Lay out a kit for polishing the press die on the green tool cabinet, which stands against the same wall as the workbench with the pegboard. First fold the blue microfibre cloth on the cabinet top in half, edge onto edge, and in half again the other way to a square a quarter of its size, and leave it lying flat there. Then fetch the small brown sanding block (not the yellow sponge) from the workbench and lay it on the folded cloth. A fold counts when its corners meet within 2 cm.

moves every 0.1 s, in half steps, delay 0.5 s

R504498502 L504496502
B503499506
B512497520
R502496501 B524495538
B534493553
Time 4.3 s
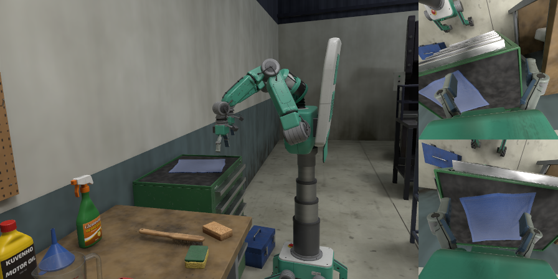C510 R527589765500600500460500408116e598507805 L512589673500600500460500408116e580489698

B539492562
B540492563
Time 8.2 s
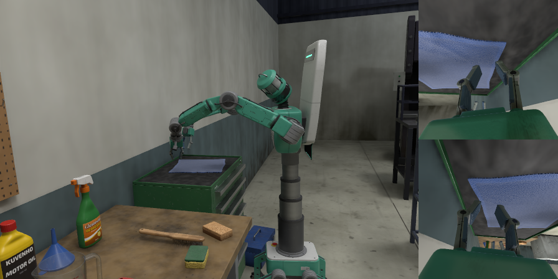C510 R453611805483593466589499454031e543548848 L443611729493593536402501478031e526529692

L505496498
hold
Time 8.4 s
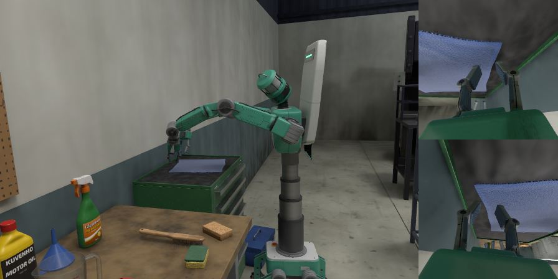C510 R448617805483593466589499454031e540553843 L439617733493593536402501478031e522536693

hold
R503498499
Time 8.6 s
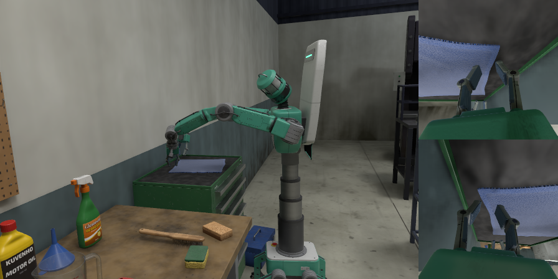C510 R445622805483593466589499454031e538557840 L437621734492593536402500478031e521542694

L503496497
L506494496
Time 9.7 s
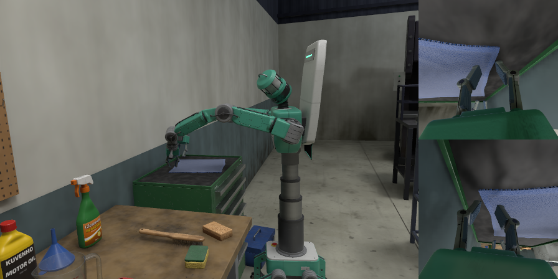C510 R445623805483593467589500454031e538558839 L437622734492593536402500478031e520542694

hold
R500502500 L503514497501500498497
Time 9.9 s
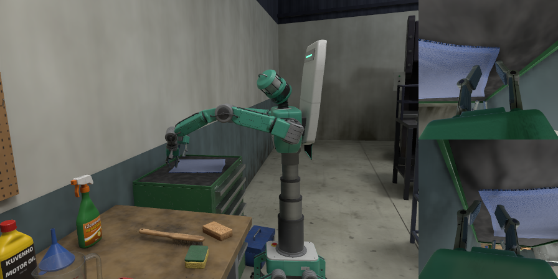C510 R445624805483593466589500454031e537559839 L437623734492593536402500478031e520543694

R499506497 L503512497501500498508
R500506496 L506510496
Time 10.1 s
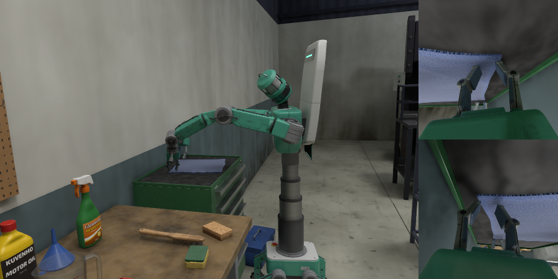C510 R445627805483593467589500455031e537561839 L437629734492593536402500478031e519546694

R501504494500500500492 L506510496500500500492
R505504494 L508510497
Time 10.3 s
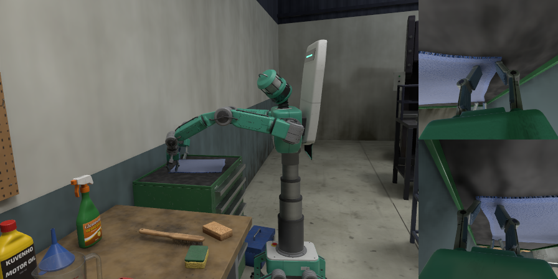C510 R446627805483593467589501455031e537561839 L437629734491593537402499478030e519547694

R510502493500500500490 L512510499499500497490
R510500493 L515510500499500497490
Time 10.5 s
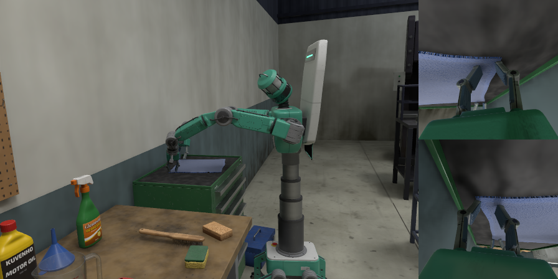C510 R446628805483593467589500455031e537561839 L437629734491593537402499478030e519547694

R510502493 L515508500498500499490
R510502492500500500490 L515508500500500500490
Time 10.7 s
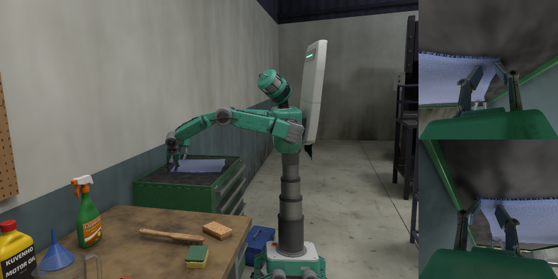C510 R445629805483593467589500455031e537562839 L437629734491592537402500478028e519547694

R512502492500500500490 L515508500501500498494
R511502494500500500494 L515510500501500498495
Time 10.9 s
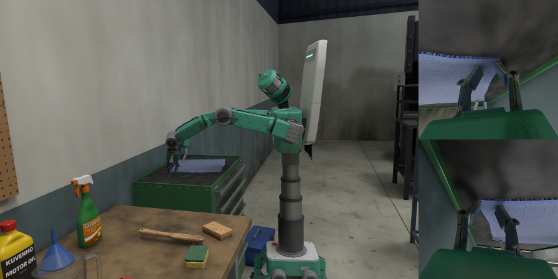C510 R445629804483593467589500455031e537562838 L437629734491592537402499478026e519546694

R510504493500500500495 L515508500
L513508499
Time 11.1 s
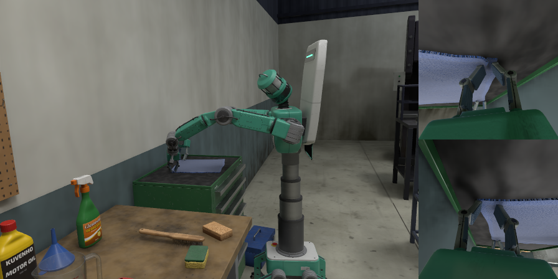C510 R446629804483593467589500455021e537561839 L438629734491593537402499478017e519546694

hold
R505504498
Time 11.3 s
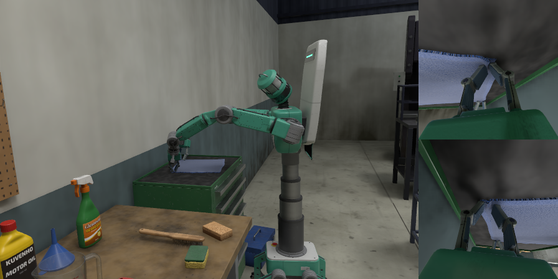C510 R447629803483593467589500455012e538561840 L439629734491593537403499478008e520544694

R505504498501500498490
hold
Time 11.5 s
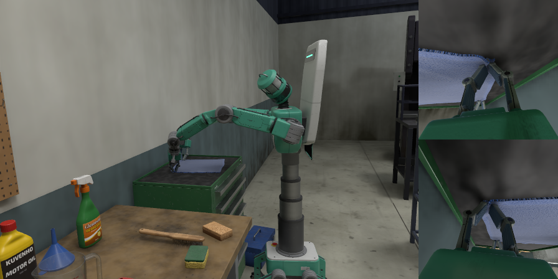C510 R448629803483593467589500455005e538560841 L440629734491592537403499478005e520543694

R503506497
hold
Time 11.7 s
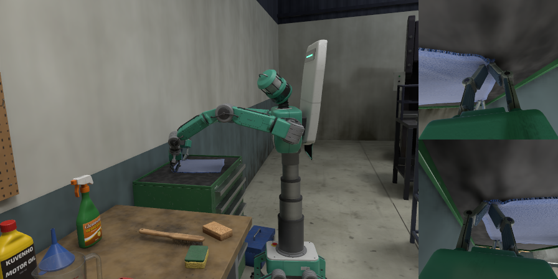C510 R448629803482593467589501455005e538559841 L441629734491592537403499478005e520542694

hold
hold
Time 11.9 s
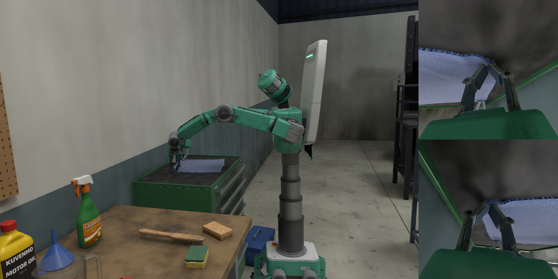C510 R448630803482593467589501455005e538559842 L441629734491592537403499478005e520542694

hold
hold
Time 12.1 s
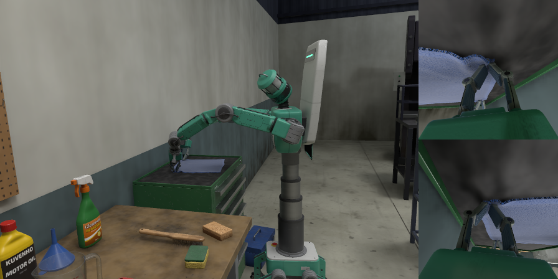C510 R448630803483593467589500455005e538559841 L441629734491592537403499478005e520542694

Le488520479
L505510498499500497500e486522463
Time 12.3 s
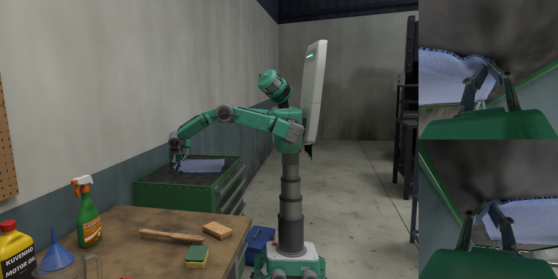C510 R448630802483593467589500455004e538560841 L441629734491592537403499478005e520542694

Le482526457
Le483528459
L505510498e485530460
Le486532463
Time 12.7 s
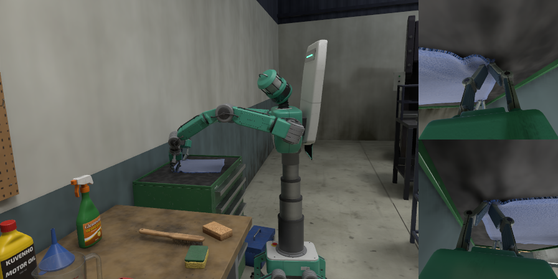C510 R448630802483593467589500455004e538560841 L441629734491592537402499478005e520542694

Le485536465
Le487538466
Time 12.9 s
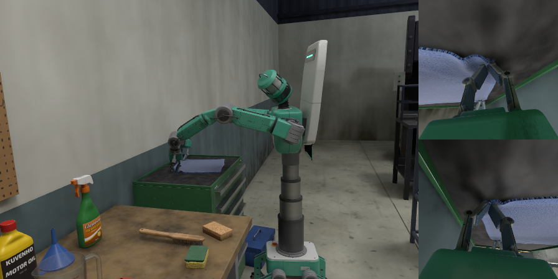C510 R448630802483593467589500455004e538560841 L441629734491593537402499478005e519543690

Le488540468
Le489542471
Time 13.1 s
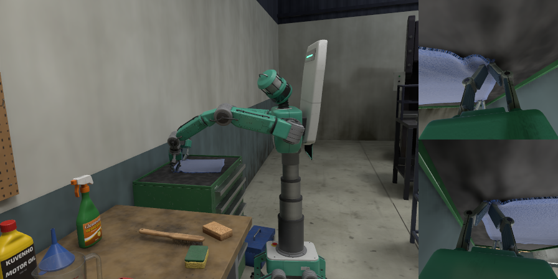C510 R448630802483593467589500455004e538560841 L441629734491593537402500478005e518544686

Le490548469
Le490550474
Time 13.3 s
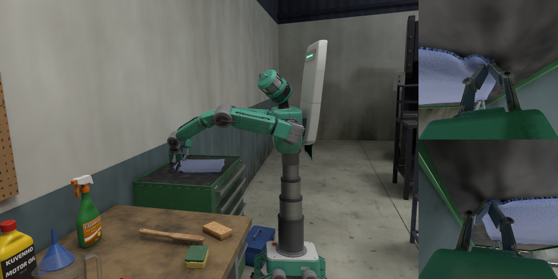C510 R448630802483593467589500455004e538560841 L441629735491593537402500478005e517545682

Le492548479
R505502498500500500500 L505506498e493548481
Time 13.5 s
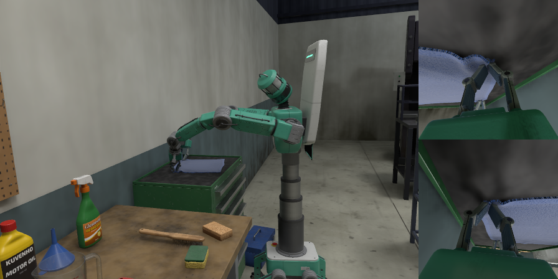C510 R448630802483593467589500455004e538560841 L441629734491593537402500478005e516547678

R511486496503500503500 L512490497498500504500e496516479
R520464496507498508500 L521468496494502508500e505476480
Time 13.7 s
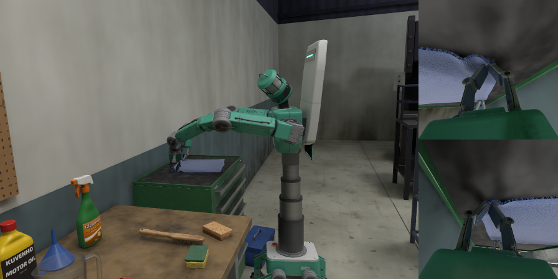C510 R448630802483593467589500455004e538560841 L441629734491593537402500478005e515550674

R536438494512496512500 L537442495491504516500e515436472
R553424493515494516500 L552424493488506521500e522416470
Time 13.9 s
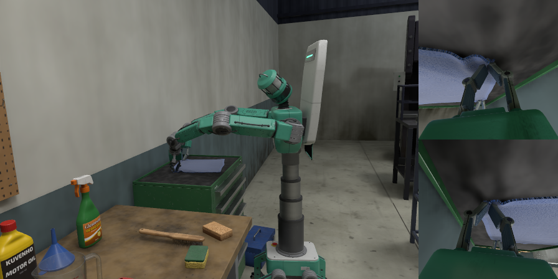C510 R448630802483593467589500455004e538560841 L441629734491593537402500478005e514554670

R568428491518494519500 L566426490487506525500e528408471
R575438490520494520500 L572438491485506524500
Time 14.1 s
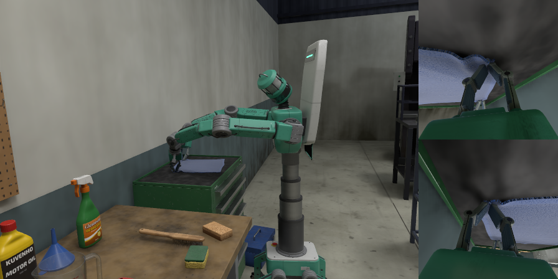C510 R448629802482593467589501455004e538559841 L441629734491593537402500478005e514557668

R580450488521492521500 L579450490485508524500
R583458487521492521500 L582458489485508524500
